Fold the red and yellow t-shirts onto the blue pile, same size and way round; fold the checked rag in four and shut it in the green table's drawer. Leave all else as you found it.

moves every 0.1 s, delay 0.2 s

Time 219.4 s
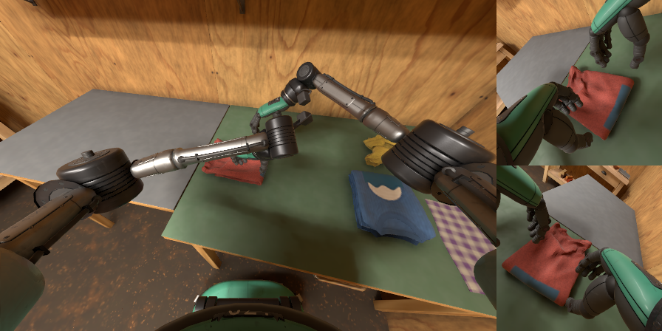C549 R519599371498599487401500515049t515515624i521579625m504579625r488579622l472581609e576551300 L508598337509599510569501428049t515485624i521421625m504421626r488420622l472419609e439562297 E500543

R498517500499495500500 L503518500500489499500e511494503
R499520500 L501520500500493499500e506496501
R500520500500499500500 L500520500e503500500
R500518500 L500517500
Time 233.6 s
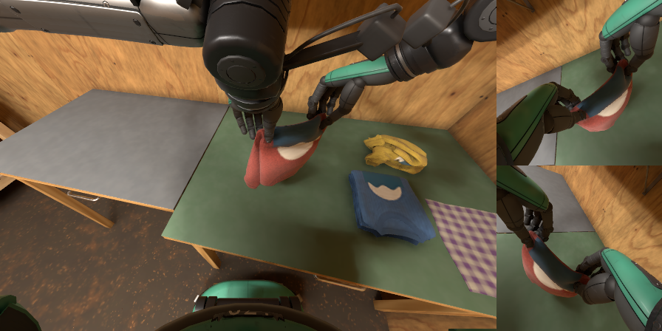C549 R543553325487599492447500585005t513546622i522565626m504569624r487563622l473564609e626533259 L513553314514599501504500400003t519446623i521428626m504428625r488435621l473431609e421506293 E500543

R505500492499505500500 L504500498500505500500
R502499496
R501499499 Lr500502499
hold
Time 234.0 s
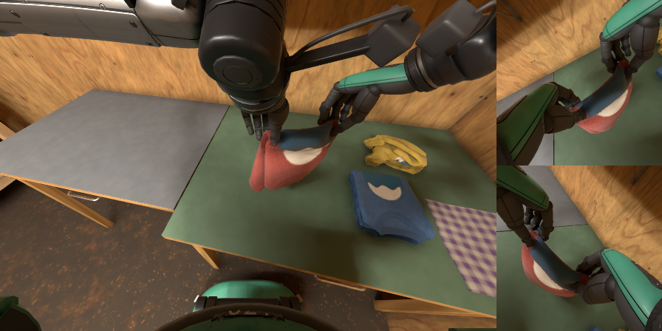C548 R546554321486599494457500590005t513546622i522565626m504569624r487563622l473564609e628532253 L515553313515599499494500400003t519446623i521428626m504429625r488434621l473431609e420507293 E500543

hold
hold
hold
hold
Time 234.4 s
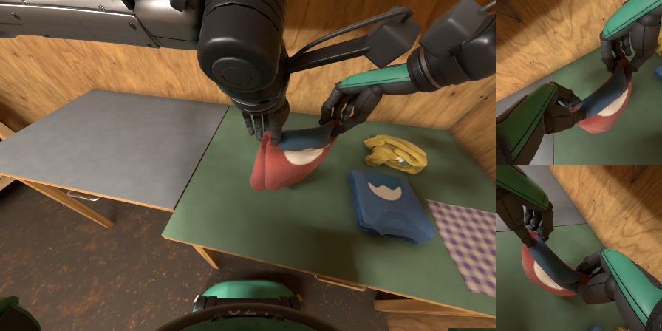C549 R547553320486599494457500590005t513546622i522565626m504569624r487563622l473564609e629532252 L515554313515599499493500400003t519446623i521428626m504429625r488435621l473431609e420507293 E500543

hold
hold
hold
hold
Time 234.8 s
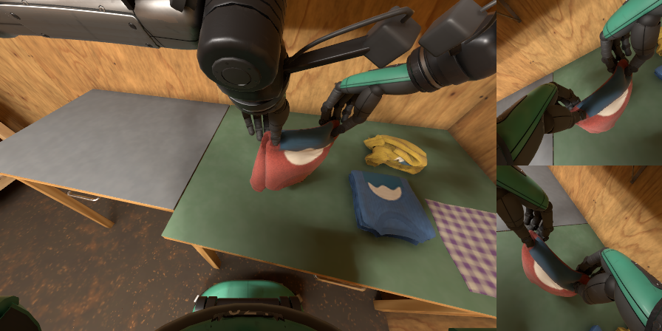C549 R547553320486599493457500590005t513546622i522565626m504569624r487563622l473564609e629532252 L515554313515599499493500400003t519446623i521428626m504429625r488435621l473431609e420507293 E500543

hold
hold
hold
hold
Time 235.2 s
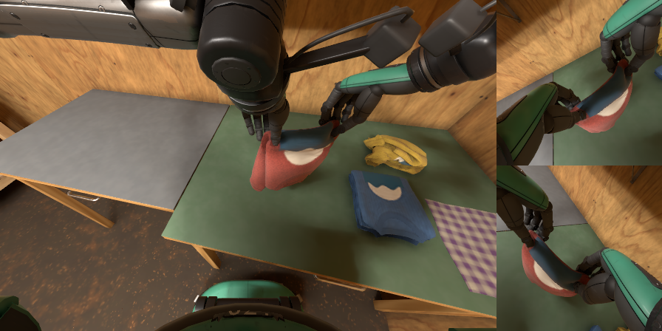C549 R547553320486599493457500590005t513546622i522565626m504569624r487563622l473564609e628532252 L515554313515599499493500400003t519446623i521428626m504429625r488435621l473431609e420507293 E500543

hold
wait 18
B500497495
B498490482
B497480466
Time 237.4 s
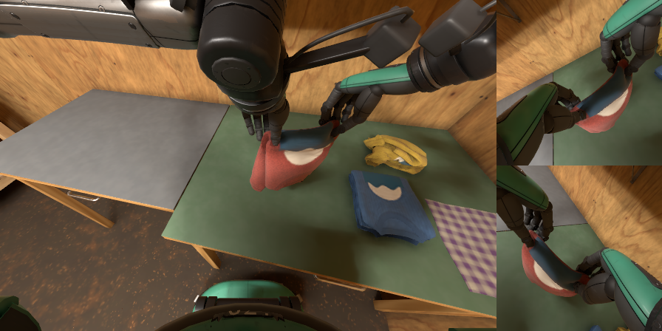C549 R547553320486599493457500590005t513546622i522565626m504569624r487563622l473564609e628532252 L515554313515599499493500400003t519446623i521428626m504429625r488435621l473431609e420507293 E500543

B495472451
B493465439
B492461431
B492459428
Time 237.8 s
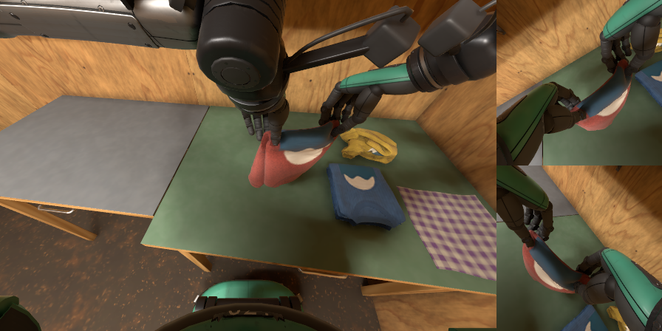C549 R547553320487599493457500590005t513547622i522565626m504569624r487563622l473564609e626532255 L515554313515599499493500400003t519446623i520428626m504429625r488435621l473431609e417507291 E500543

B491460428
Li500519495 B492463433
B494468442
B496475456
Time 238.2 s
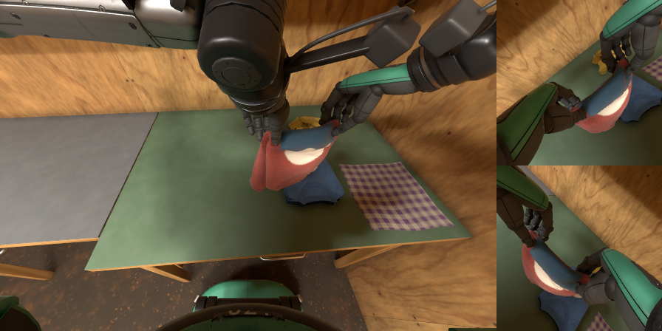C549 R547554320486599493457500590005t512547622i522565626m504569625r487563622l473564609e625532255 L515554313515599499493500400003t520446622i520427626m504429625r488435621l473431609e416507291 E500543

Rt506521489 B497483471
hold
hold
hold
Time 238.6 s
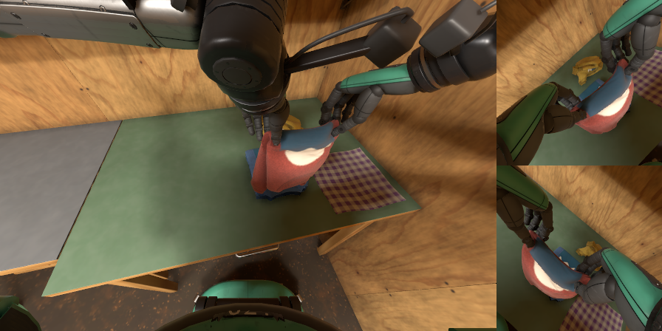C549 R546554320486599494457500590005t512547621i522565626m504569625r487563622l473564609e627532253 L515554313514599499493500400003t520446622i520427626m504429625r488436621l473431609e418507293 E500543

hold
hold
hold
hold
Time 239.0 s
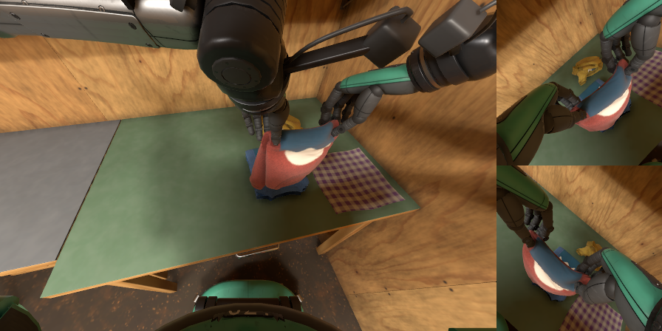C549 R547553320486599493457500590005t512547621i522565626m504569625r487563622l473564609e629532252 L515554313515599499493500400003t520446622i520427626m504429625r488436621l473431609e421507293 E500543

hold
hold
hold
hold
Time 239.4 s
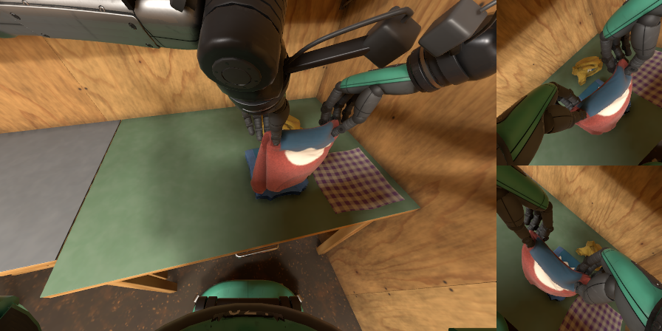C549 R547553320486599493457500590005t512547621i522565626m504569625r487563622l473564609e629532252 L515554313515599499493500400003t520446622i520427626m504429625r488436621l473431609e420507293 E500543

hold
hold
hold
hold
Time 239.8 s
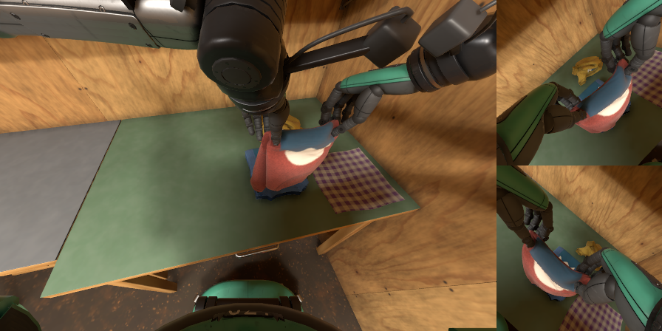C549 R547553320486599493457500590005t512547621i522565626m504569625r487563622l473564609e628532252 L515554313515599499493500400003t520446622i520427626m504429625r488436621l473431609e420507293 E500543

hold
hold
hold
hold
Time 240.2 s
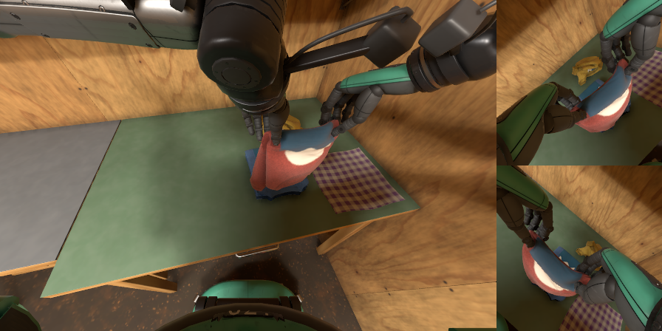C549 R547553320486599493457500590005t512547621i522565626m504569625r487563622l473564609e629532252 L515554313515599499493500400003t520446622i520427626m504429625r488436621l473431609e420507293 E500543

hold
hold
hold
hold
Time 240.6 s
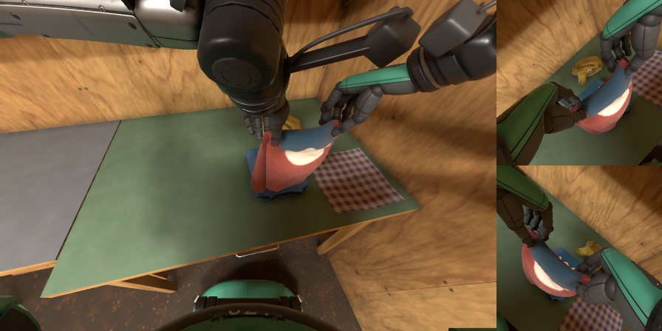C549 R547553320486599493457500590005t512547621i522565626m504569625r487563622l473564609e629532252 L515554313515599499493500400003t520446622i520427626m504429625r488436621l473431609e420507293 E500543

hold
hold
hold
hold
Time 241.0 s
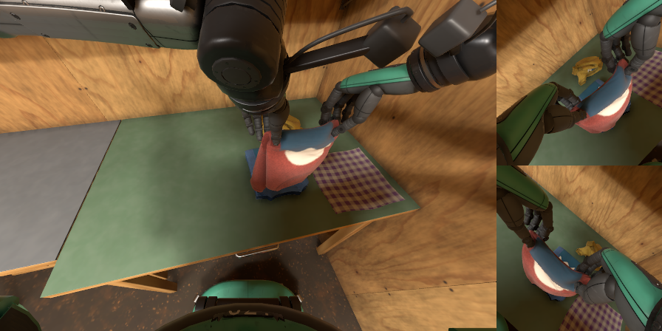C549 R547553320486599493457500590005t512547621i522565626m504569625r487563622l473564609e629532252 L515554313515599499493500400003t520446622i520427626m504429625r488436621l473431609e420507293 E500543

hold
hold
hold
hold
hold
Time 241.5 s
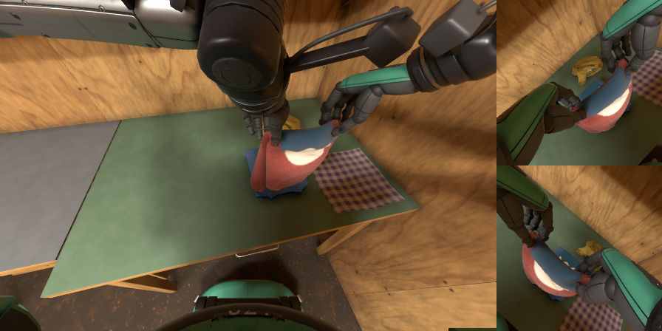C549 R547553320486599493457500590005t512547621i522565626m504569625r487563622l473564609e629532252 L515554313515599499493500400003t520446622i520427626m504429625r488436621l473431609e420507293 E500543

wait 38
R502503500 L501502500
R504506501 L502506501
R506509502 L503509502
R506511503 L503511502500501500500
R505512503 L502512503
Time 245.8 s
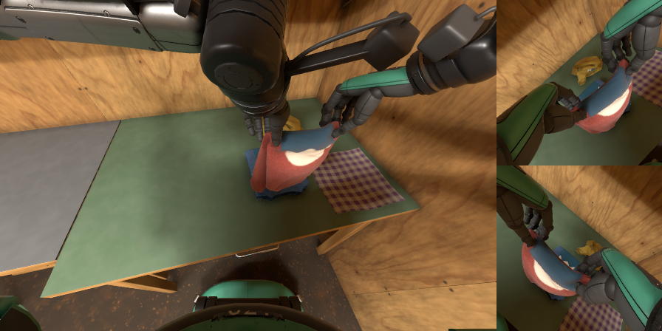C549 R547555320486599493457500590005t512547621i522565626m504569625r487563622l473564609e629532251 L516555313515599499493500400003t520446622i520427626m504429625r488436621l473431609e421507293 E500543

R503512503 L500513505
R500512506 L498512508499500500500
R498511510499500500500 L497511510498500500500
R497510513498500500500 L497510513
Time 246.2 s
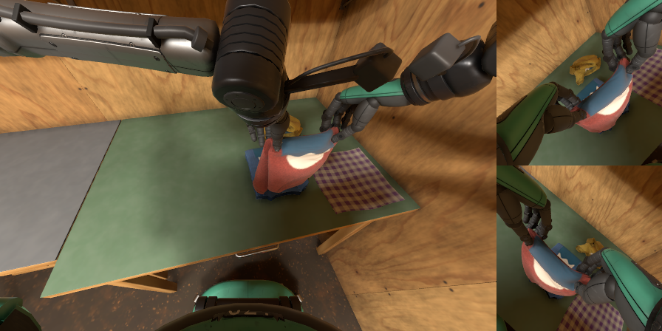C549 R549560322486599493457500590005t512547621i522565626m504569625r487563622l473564609e629533249 L517560314515599499492500400003t520446622i521427626m504429625r488436621l473431609e421510295 E500543

R497510515 L496510515499500499500
R497510515499501499500 L496510514498500499500
R497509514498500499500 L496509513
R497509513498500499500 L497509513498500500500
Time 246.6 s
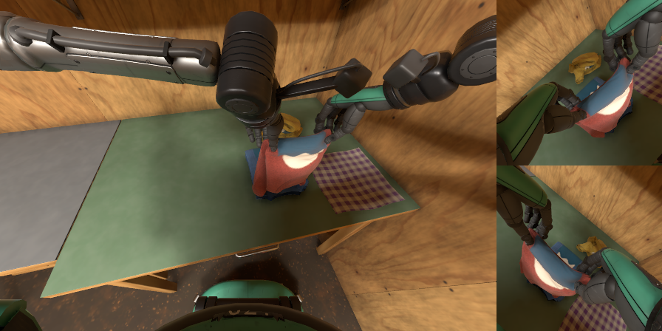C549 R548564327486599491457502590005t512547621i522565626m504569625r487563622l473564609e628535254 L516564319515599497492498400003t520446622i521427626m504429625r488436621l473431609e420513295 E500543

R497509513498500500500 L497510513497500499500e499504500
R497510513498500500500 L497510514497500499500
R497509513497500499500 L497509514497500499500
R497509513497500499500 L497509513
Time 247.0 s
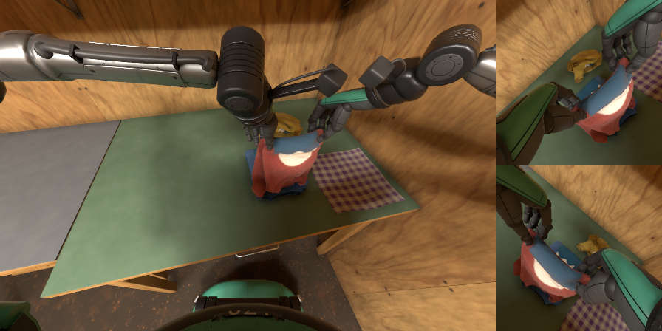C549 R547568332487599488457505590005t512547621i522565626m504569625r487563622l473564609e626537260 L514568325516599493492494400003t520446622i521427626m504429625r488436621l473431609e419516295 E500543

R497509514498500499500 L496509513497499499500
R497509514498500499500 L496509513497500499500
R497509514497501500500 L497509514497500499500
R497508513497501500500 L497508513498500500500
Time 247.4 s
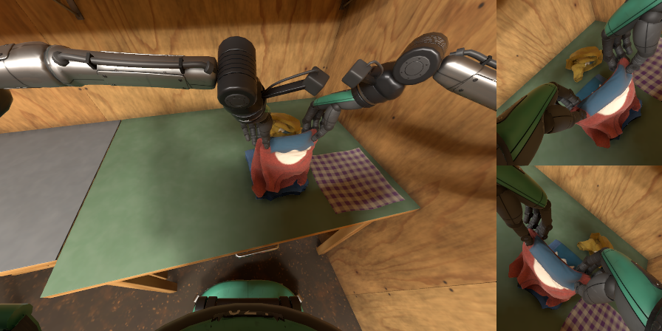C549 R546573338488598484457509590005t512547621i522565626m504569625r487563622l473564609e623539266 L513572330517598489492491401003t520446622i521427626m504429624r488436621l473431609e418519296 E500543

R498507511498500499500 L497507512498500500500
R498505509499500499500 L497506509498500499500
R499504507 L498504507
R499502504 L499502504
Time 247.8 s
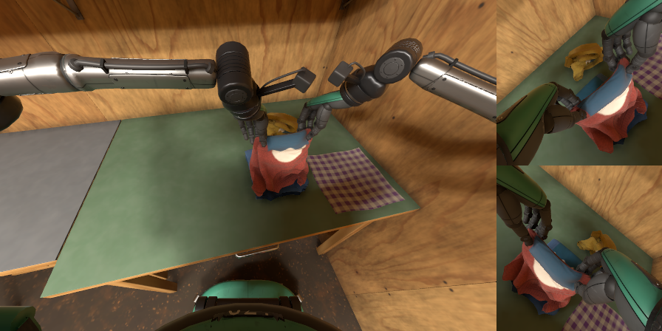C549 R545576343489597480458514590005t512547621i522565626m504569625r487563622l473564609e619540271 L512576336517597486492487401003t520446622i521428626m504429624r488436621l473431609e418521296 E500543

R500500501500500500500 L500500501
hold
hold
hold
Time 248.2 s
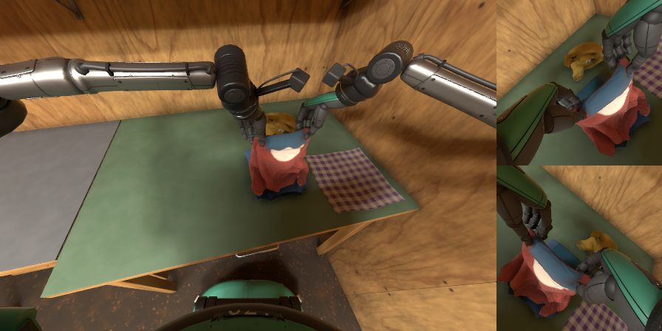C549 R544577345489597480458514589005t512547621i522565626m504569625r487563622l473564609e618541273 L511577338518597485492486401003t520446622i521428626m504429624r488436621l473431609e418523296 E500543

hold
hold
R501499500
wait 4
R500501502499500500500 L499502502499500500500
R499503505 L499504505498500500500
R498506509498500499500 L498506509498500500500
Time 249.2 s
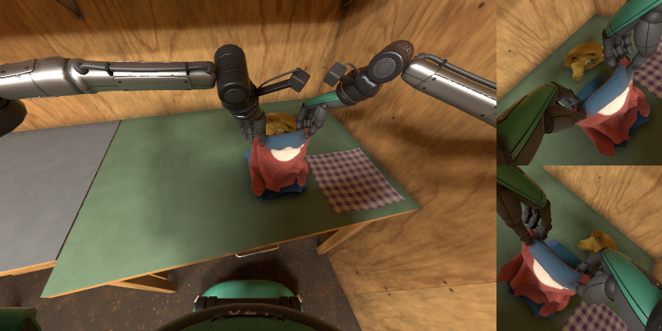C549 R544577345489597479458514589005t512547621i522565626m504569625r487563622l473564609e618541273 L511577338518597485492486401003t520446622i521428626m504429624r488436621l473431609e418523296 E500543

R498507511497500499500e492499511 L498507511497500499500
R498508512497500499500 L497509512497500499500
R497509513497500499500 L497509513497500499500
R498510513496500499500 L498510513497500499500e504503502
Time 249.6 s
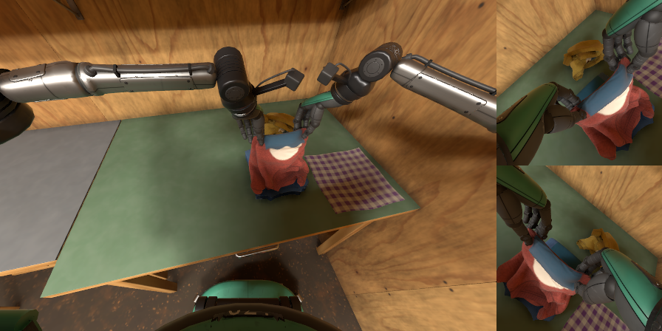C549 R544580349490597476458518589005t512547621i522565626m504569625r487563622l473564609e616541276 L511580341519596481492482402003t520446622i521428626m504429624r488436621l473431609e418524297 E500543

R498511513496500499500 L498510513496500499500
R498511513497500499500 L497510513496500499500
R497511512497500499500 L497511512496499499500
R497510512497500499500 L497511512497499499500
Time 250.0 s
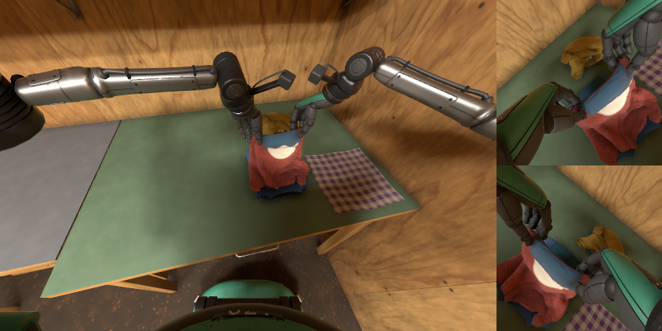C549 R543584354491595471458523588005t512547621i522565626m504569625r487563622l473564609e611542281 L510584347520595476491477403003t520446623i521428626m504429624r488436621l473431609e420526298 E500543

R498511512497500499500 L497511511497500499500
R498511512497500499500 L497511512497500499500
R498511511497500500500 L498511512497500500500
R497511511497500500500 L497511511497500500500
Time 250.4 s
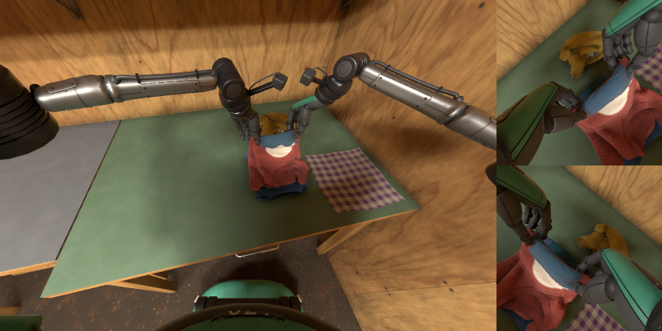C549 R542589359493594466458528586005t512547621i522565626m504569625r487563622l473564609e606544286 L509589351521593471491473404003t520446623i521428626m504429624r488436621l473431609e421530299 E500543

R498512511497500499500 L497512511497500499500
R497512511497500499500 L497513511496500499500
R497512511497500499500 L497512511496500499500
R498513511497500499500 L498513510497500499500
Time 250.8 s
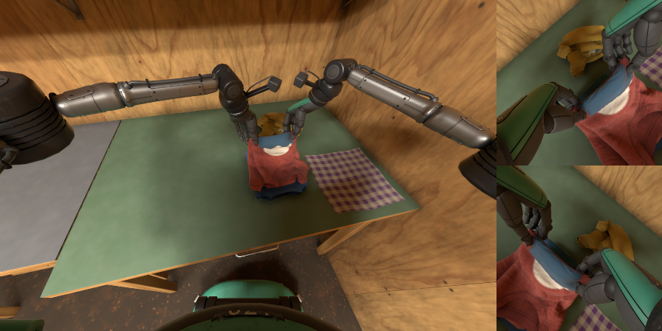C549 R541594363493592461458533585005t512547622i522565626m504569625r487563622l473564609e600545290 L508594356522592467491468406003t520446623i521428626m504429624r488436621l473431609e424533300 E500543

R498513510497500499500 L498513510497499499500
R498513509497501499500 L498514509497499499500
R498513509497500499500 L498513509497500499500
R499513508497500499500 L498513508497500500500
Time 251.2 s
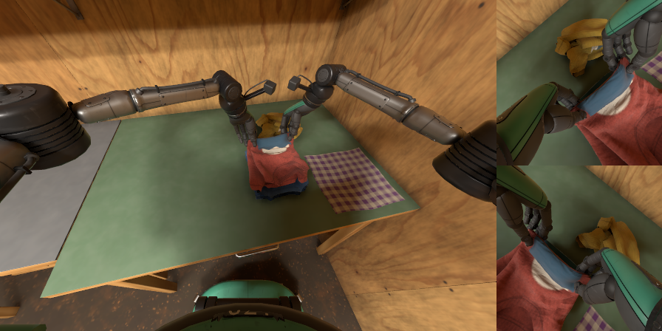C549 R540599367494590457459537583005t512547622i522565626m504569625r487563622l473564609e594547294 L507599360523590462491463408003t520446623i521428626m504429624r488436621l473431609e427537301 E500543

R498512507497500499500 L498512507497500500500
R499510505 L499510505
R499508504499500499500 L498507504499500499500
L499503502
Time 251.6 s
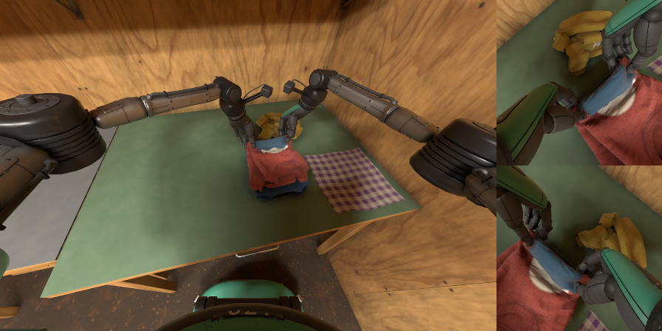C549 R539604370495588452459542581005t513547622i522565626m504569625r487563622l473564609e587548297 L506604363523588458490459409003t520446623i521428626m504429624r488436621l473431609e431541301 E500543

hold
hold
hold
R500501499t505517491i499484495m500495498r500501500l500502500 L500501499t499481490i500517496m501504499r500499500l500499500
R501501498t503499499i499495498m500501500r500507500l499507500 L500501498t497503499i500508498m501500500r500494501l500495500
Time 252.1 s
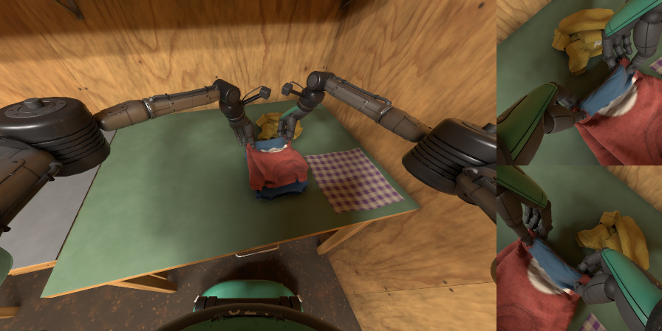C548 R539606371496588452460542581005t513547622i522565626m504569625r487563622l473564609e584549298 L506606364524587457490459410003t520446623i521428626m504429624r488436621l473431609e432542302 E500543

R501501498t502477503i499508500m500507501r500513500l500512500 L500502497t495525502i500498499m500495500r500488501l500491500
R501501498t502470503i499512500m500508501r500513500l500512500 L501502497t495536502i500494500m500493501r500488501l500491500e499497500
R500501498t501470502i500513500m500507501r500509500l500510500 Lt496534500i500492501l500494500
R500500499501500501500t500478500i500507500m500503500 Lt499523498l500497500
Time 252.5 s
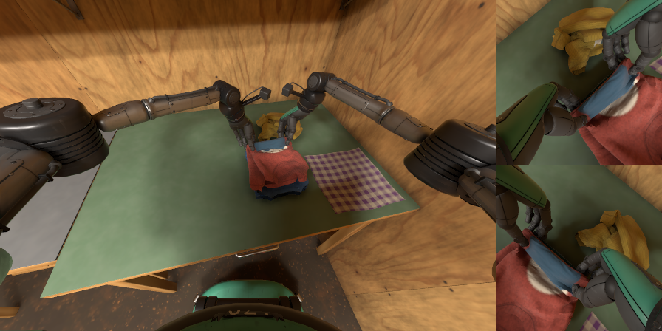C549 R539606371496588452460542581021t515535623i521569625m504573625r487572622l472573610e585549297 L506606363524587457490459409017t517460624i521428625m504426624r488427622l473424609e432542301 E500543

Rt500494500i500502500 L500500500501500501500t500507499i500499500m500496501
R500499500501500500500t500502500 Lt500499500m500495501
R499499501501500500500t500506500i500499500 L500500501501500500500t500497501
L500500501501500500500
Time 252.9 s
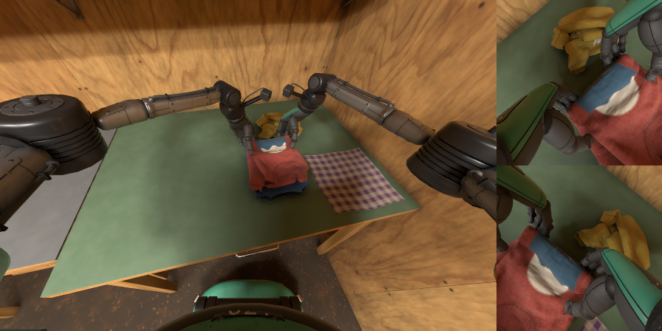C549 R539606370495588453459541581052t515511624i521579625m504578625r487578622l472581610e586549297 L506606363523588458490459409049t515487624i521422626m504424625r488422622l473420609e432541301 E500543

R500500502501500500500 L500500502501500500500m499496501
R500500502501500500500 L500500502501500500500
hold
Lm500501500
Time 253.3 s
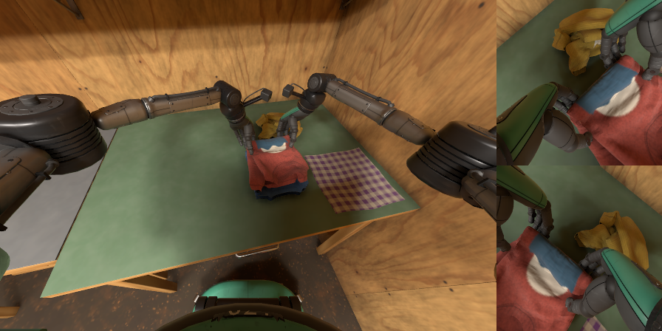C549 R539606371495589454459540582047t515516624i521578625m504578625r487578622l472581610e586549297 L506606364523588459490461409048t515484624i521422626m504421625r488422622l473420609e431541302 E500543

Lm501502500
hold
Lm500502499
L500499500m500502499
Lm500502499
L500498500
hold
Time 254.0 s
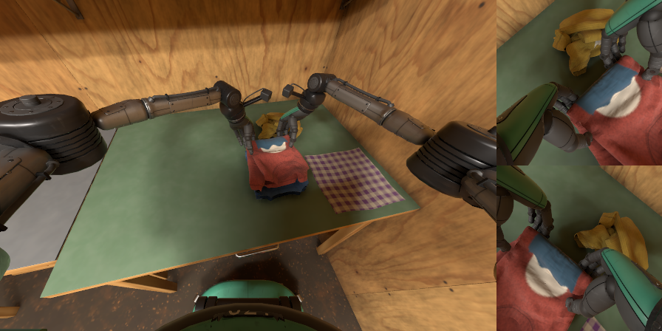C549 R539606371495589454459540582047t515516624i521578625m504578625r487578622l472581610e586549297 L506606364523589460490461408047t515484624i521422626m504422625r488422622l473420609e431541301 E500543

hold
Lm500500501
hold
R499498502502500501500 L500498502502500500500
R499495506504500501500 L499495506504500501500
R499490510507500501500e504494499 L497490509507500502500
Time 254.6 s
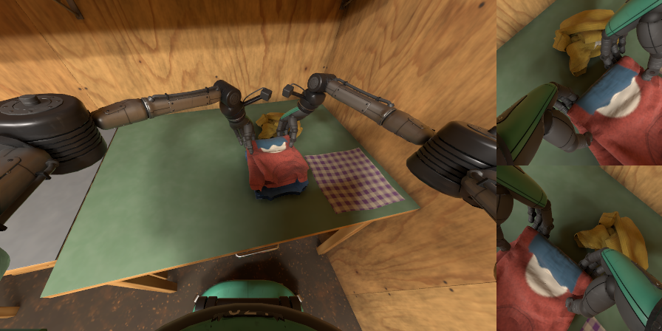C549 R539606371495589454459540582047t515516624i521578625m504578625r487578622l472581610e586549297 L506606364523589460490461408047t515484624i521422626m504422626r488422622l473420609e431541301 E500543

R499485511509500502500 L496486510509500502500
R500481508511501501500 L493482507510500503500
R502478504511503500500 L490478502510500504500
R505476502510503499500 L487476498510501505500
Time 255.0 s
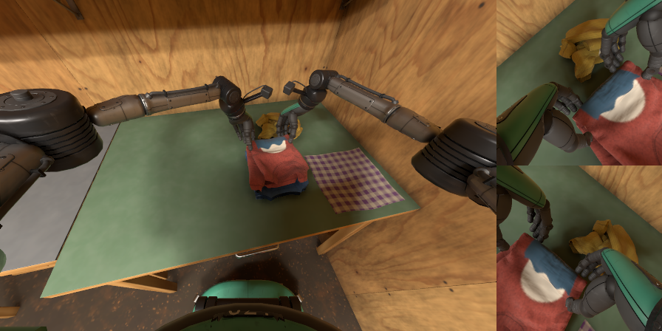C549 R539603375493592462459532585047t515516624i521578625m504578625r487578622l472581610e588548296 L505603367521592468491469405047t515484624i521422626m504423626r488422622l473420609e430539301 E500543

R506475501510503499500 L484475496509501505500
R507478500509504498500 L482477495508501505500e481482493
R507481499508504498500 L482481493507500505500
R508484498507504498500 L482484491505500505500
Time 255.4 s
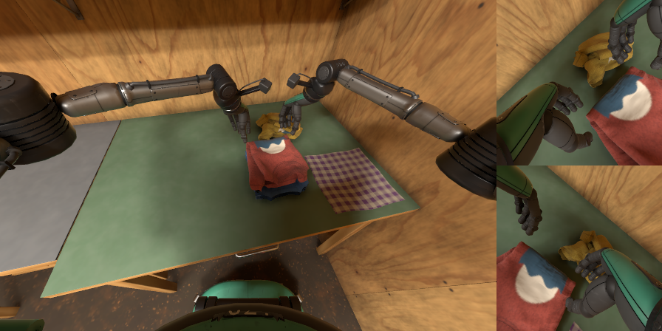C548 R540594377493597477462519591047t515516624i521578625m504578625r487578622l472581610e595545293 L500594368515597481492482402047t515484624i521422626m504423626r488422622l473420609e424533300 E500543

R508485497506505498500 L482485489505500504500
R509486495506505497500 L481485487505501504500
R510487493506505497500 L480487484505501505500
R510489492505504498500 L480489482504500505500
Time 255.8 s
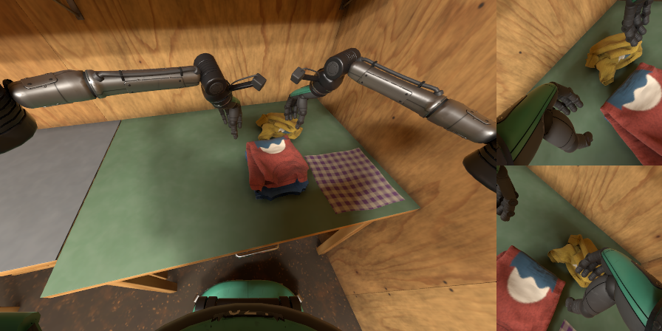C549 R544587377495599488469510594047t515516624i521578625m504578625r487578622l472581610e601543290 L492586365509599490493491401047t515484624i521422626m504423626r488422622l473420609e416527296 E500543

R510491492505504498500e513493490 L481491482504500504500
R509493493504504498500 L484493483503500503500
R507495494503503498500 L487496486502500503500
R504498495502502499500 L491498491502501502500
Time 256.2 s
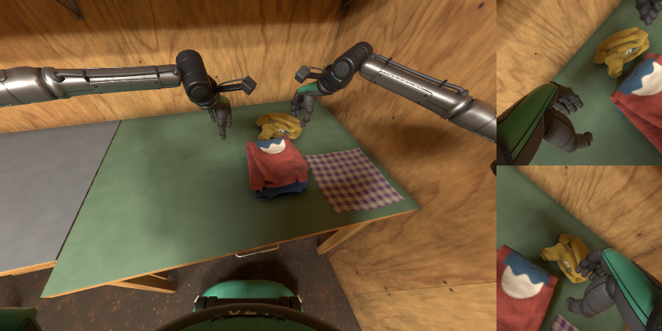C548 R548582375498600497475503597047t515516624i521578625m504578625r487578622l472581610e607541286 L484582359503600497493498400047t515484624i521422626m504423626r488422622l473420609e407524291 E500543

L496499496
hold
R500500500
L501500500
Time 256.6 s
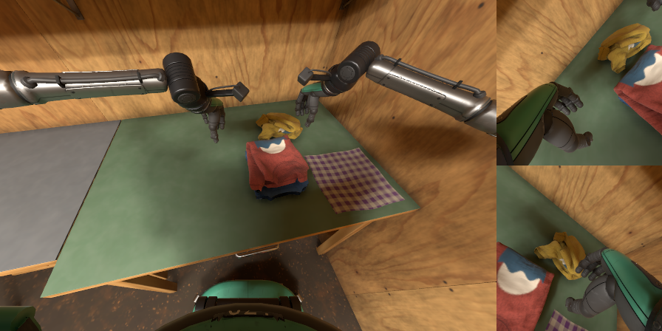C549 R550581373500600500478500598047t515516624i521578625m504578625r487578622l472581610e609540283 L480581355500600501492501400047t515484624i521422626m504423626r488422622l473420609e403524287 E500543

Le502497501
hold
hold
R501499497500498501500t500503500i500497500m500497500r500497500l500498500 L505499497t500497500i500503500m500503500r500503500l500503500
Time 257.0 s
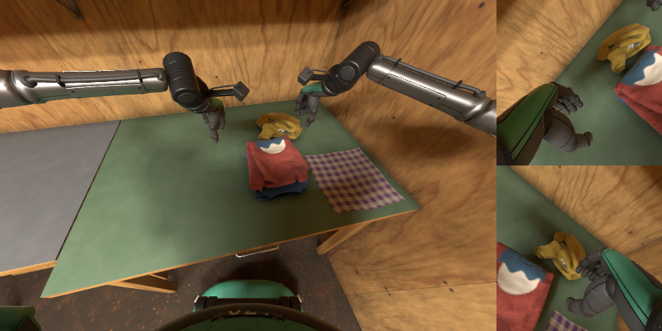C549 R550581373500600500478500598047t515516624i521578625m504578625r487578622l472581610e609540283 L480580355500600500492500400047t515484624i521422626m504423626r488422622l473420609e403523287 E500543

R502500493499496501500i500498500m500499500l500496500 L510500493500500499500i500502500m500502500
R503500489499494502500t500511498i500494499m500497499r500497500 L517501488499500498500t501489499i500506499m500503499
R503501486499492503500t500501500i500499500m500499500 L521502486499501497500t500499500i500501500
R503502483499490504500t500507499i500495500m500497500 L525503484500501496500t500493499i500505499m500503499
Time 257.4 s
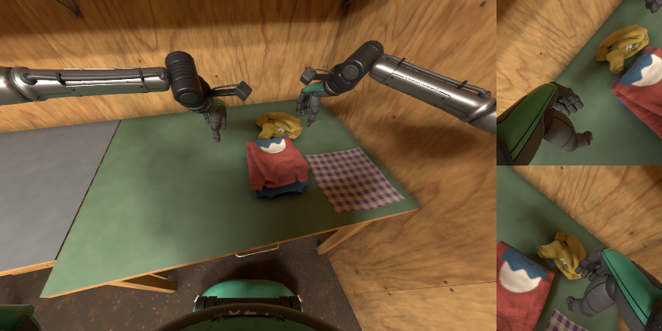C549 R550581371499600500476500597043t515518624i521576625m504576625r487576622l472579610e611540282 L482580353501600500492500400043t515482624i521424626m504425626r488424622l473422609e404522288 E500543

R502502481498490504500t500497501i500501501m500499501 L526505483500501496500t500503500i500499500m500500501e511499507
R501503479498490504500i500501500 L527506482499501496500e510500507
R501504479498490503500 L526506482499502496500
R501506479498490503500 L525509482500502496500
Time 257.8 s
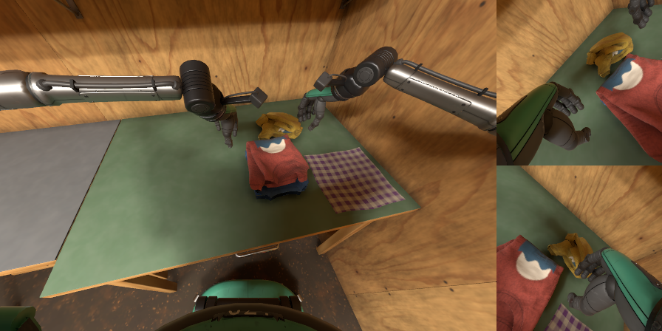C549 R551581365494600498464500593034t515524624i521572626m504574625r487575622l472577610e615541277 L492582347505600500491500400034t515476624i521428625m504427625r488425622l473423609e407523290 E500543

R501506479498490504500 L525508484500501496500m500500499
R501506479498489504500 L525509484499501496500
R501507478498490504500 L525510484499501496500
R500509478499493503500 L524511484e515503508
